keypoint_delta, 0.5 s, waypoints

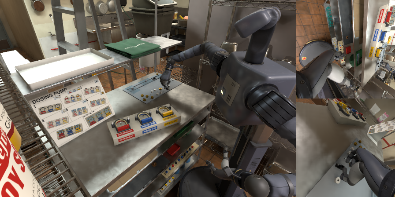R 147 736 1283, 0 100 0, -53 0 -85, 8, tips 18 30 106, 18 64 108, 6 43 74, -10 40 66, -21 39 59. L 310 669 513, 8 5 100, 51 -86 0, 96, tips 15 12 123, 21 -106 124, 4 -106 125, -13 -107 122, -28 -104 102. Base. Camera 771, -1 56 83, 100 1 0

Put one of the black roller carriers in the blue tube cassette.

R502519501501501503497501495t500500500i500500500m500500500r500500500l500500500 L500500500 B500500500
